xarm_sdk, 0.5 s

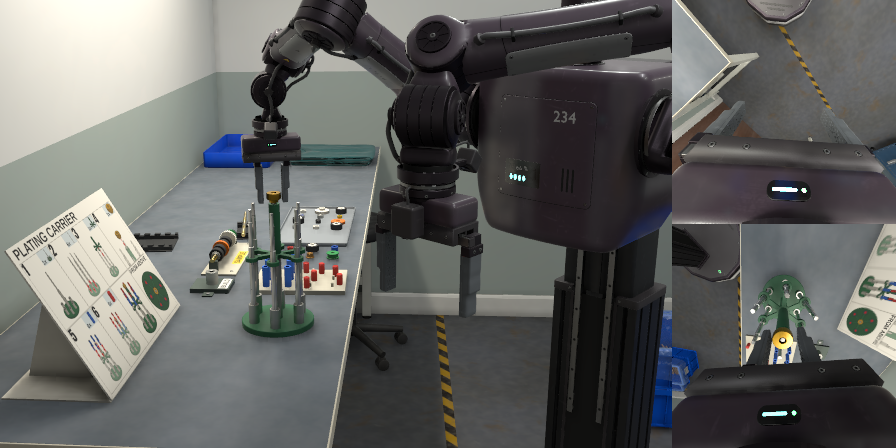R 224 -545 270, 0 0 -100, 83 -56 0, 36. L 507 76 314, 0 0 -100, 0 100 0, 110. Base. Camera 1198 642 659, -67 -69 -28, -72 70 -1
right.set_servo_cartesian([224.0, -545.2, 270.0, -179.9, 0.2, 56.0])
right.set_gripper_position(281)
left.set_servo_cartesian([506.8, 76.3, 314.3, 179.9, -0.2, -180.0])
left.set_gripper_position(850)
base.move(0.0, 0.0, 0.0)

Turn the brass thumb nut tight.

right.set_servo_cartesian([224.3, -544.4, 271.0, -179.8, 0.0, 83.2])
right.set_gripper_position(2)
left.set_servo_cartesian([506.1, 76.7, 314.6, 179.9, -0.1, -180.0])
base.move(0.1, 0.0, 0.0)
